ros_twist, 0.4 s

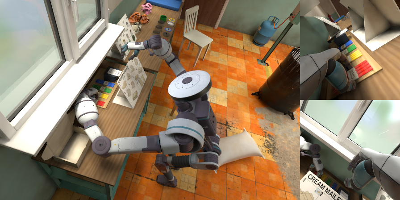R 641 -298 395, 42 7 -91, 89 16 42, 31, tips 22 32 153, 30 84 155, 6 84 155. L 833 -78 32, -1 -2 -100, 0 100 -2, 43, tips 21 -25 153, 30 -88 154, 5 -88 154. Base. Camera 270 814 1328, 7 -64 -77, -95 -27 13

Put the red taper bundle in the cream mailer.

right_twist: {linear: {x: 0.000, y: 0.000, z: 0.000}, angular: {x: 0.00, y: 0.00, z: 0.00}}
right_gripper: {position: 0.031}
right_thumb: {thumb_x: 0.000, thumb_y: 0.000, thumb_z: 0.000}
right_index: {index_x: 0.000, index_y: 0.000, index_z: 0.000}
right_middle: {middle_x: 0.000, middle_y: 0.000, middle_z: 0.000}
left_twist: {linear: {x: -0.001, y: 0.004, z: 0.036}, angular: {x: 0.00, y: 0.00, z: 0.00}}
left_gripper: {position: 0.028}
left_thumb: {thumb_x: 0.000, thumb_y: 0.000, thumb_z: 0.000}
left_index: {index_x: 0.000, index_y: 0.000, index_z: 0.000}
left_middle: {middle_x: 0.000, middle_y: 0.000, middle_z: 0.000}
cmd_vel: {linear: {x: 0.000, y: 0.000}, angular: {z: 0.000}}
